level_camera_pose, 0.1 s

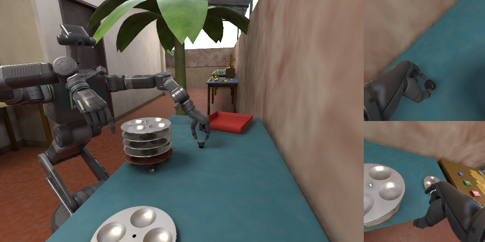R -261 207 617, 15 98 14, 71 0 -71, 56, tips 15 -2 124, 15 95 125, 6 44 74, -10 40 66, -22 39 59. L 82 352 864, 0 100 0, -96 0 29, 21, tips 15 -22 124, 15 -71 126, 6 -45 63, -10 -42 56, -22 -41 51. Base. Camera 407, -1 30 96, 100 3 0
R435552404515598514571500429056t500500500i500500500m500500500r500500500l500500500 L521588466500600500404500529021t500500500i500500500m500500500r500500500l500500500 B500500500

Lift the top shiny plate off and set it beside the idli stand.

R440553414516598514567500426056i500499500 L517581465498600498406499534028t500507500i500492500m500502507r500502506l500501504
